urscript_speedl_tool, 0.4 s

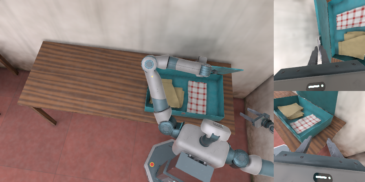R 889 1584 558, -39 62 68, 87 0 50, 69. L 447 1275 824, 10 74 67, -11 68 -73, 13. Base. Camera 2601, 1 91 42, 100 -1 0

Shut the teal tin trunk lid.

speedl(in_tool([0.000, 0.000, 0.000, 0.00, 0.00, 0.00]), a=5) # right
rq_move(117) # right
speedl(in_tool([0.000, 0.031, -0.011, 0.01, 0.00, 0.00]), a=5) # left
rq_move(230) # left
set_base([0.000, 0.000, 0.000])
